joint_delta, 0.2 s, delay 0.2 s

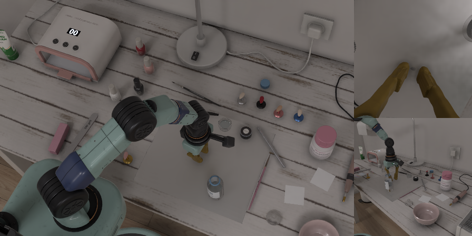R joints 30 58 87 0 36 -113, 355 -171 776, -1 0 -100, -99 13 1, 16. Torso joints 698. Camera -107 -444 1995, 39 27 -88, 41 -91 -10

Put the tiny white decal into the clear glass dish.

R502509494500496498500
